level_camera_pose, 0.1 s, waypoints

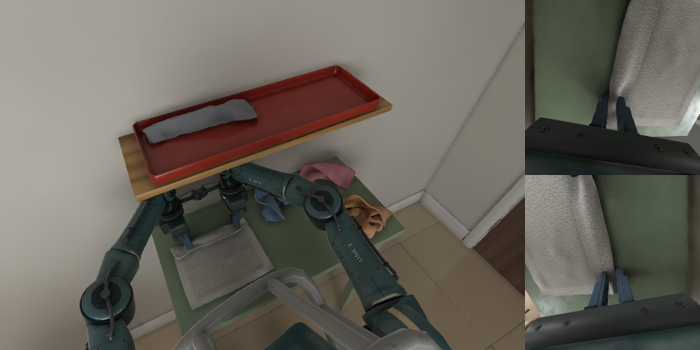R -96 819 536, 3 97 -24, -44 23 87, 15. L -234 819 463, 17 97 -16, 43 -22 -87, 15. Base. Camera 836, -1 75 67, 100 1 0
R476705384503597476456523587015 L441705366517597484543478413015 B500500500

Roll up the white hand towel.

R476705384502597477456522587012 L441705366517597485544479413012
